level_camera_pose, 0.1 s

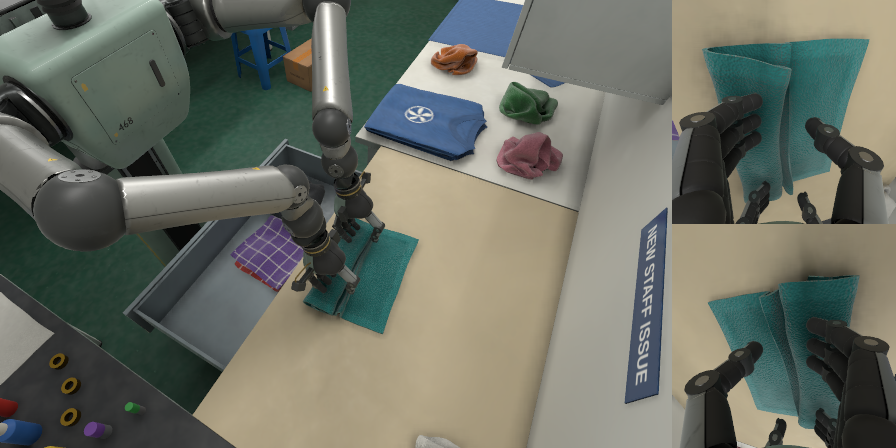R -28 750 372, 25 96 -11, -83 27 49, 46, tips 0 -32 145, 23 32 147, 0 32 146, -23 32 147. L 35 751 510, 22 97 -15, 84 -26 -47, 46, tips 0 32 144, 23 -30 147, 0 -32 146, -23 -32 146. Base. Camera 1592, -4 81 59, 100 4 0
R493688343525596489417527549046t500500500i500500500m500500500r500500500 L509688377522597485584474453046t500500500i500500500m500500500r500500500 B500500500

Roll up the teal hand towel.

R490688344522597491416523548041t500505499i500496499m500497499r500497499 L506688378519597487585477453041t500495500i500503500m500503500r500503500
